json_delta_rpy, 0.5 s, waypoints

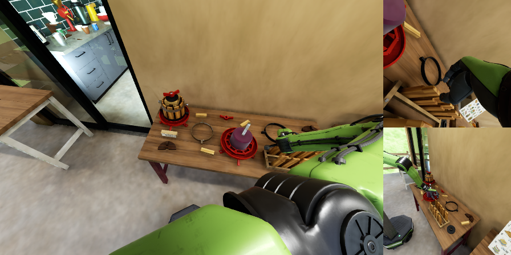R 264 -669 180, -23 -51 -83, 81 -57 13, 28, tips 15 25 125, 24 68 125, 6 68 125, -10 40 66. Base. Head -23 53. Camera 118 -30 819, 56 -24 -79, -39 -92 0

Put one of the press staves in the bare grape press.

{"arm": {"position": {"x": -4.6, "y": -1.8, "z": -41.3}, "rotation": {"roll": 9.0, "pitch": -1.9, "yaw": 3.5}, "grip": 0.30, "thumb": {"thumb_x": 0.2, "thumb_y": 0.7, "thumb_z": 0.4}, "index": {"index_x": 0.0, "index_y": 0.2, "index_z": 0.0}, "middle": {"middle_x": 0.0, "middle_y": -0.7, "middle_z": 0.1}, "ring": {"ring_x": 0.0, "ring_y": 0.0, "ring_z": 0.1}}, "head": {"pan": 0.1, "tilt": 0.0}}
